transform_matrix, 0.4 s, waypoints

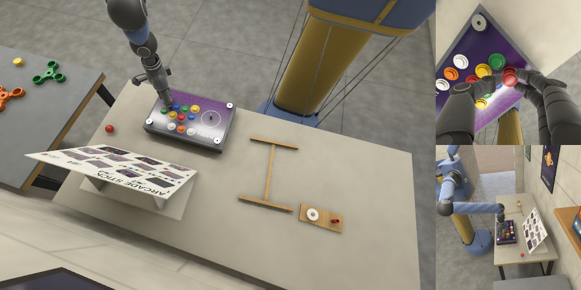R 601 -582 96, -1 0 -100, -67 -74 1, 24, tips 0 -23 176, 15 24 178, -15 23 178. Base. Camera 971 -183 765, -36 -17 -92, -40 92 -1
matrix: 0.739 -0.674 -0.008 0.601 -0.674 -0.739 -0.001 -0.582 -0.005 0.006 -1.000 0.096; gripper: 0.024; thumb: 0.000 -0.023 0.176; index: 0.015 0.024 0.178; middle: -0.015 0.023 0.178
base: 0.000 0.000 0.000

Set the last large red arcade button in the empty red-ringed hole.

matrix: 0.739 -0.674 -0.007 0.601 -0.674 -0.739 -0.001 -0.582 -0.005 0.005 -1.000 0.093; gripper: 0.010; thumb: 0.000 -0.017 0.175; index: 0.015 0.018 0.176; middle: -0.015 0.019 0.177
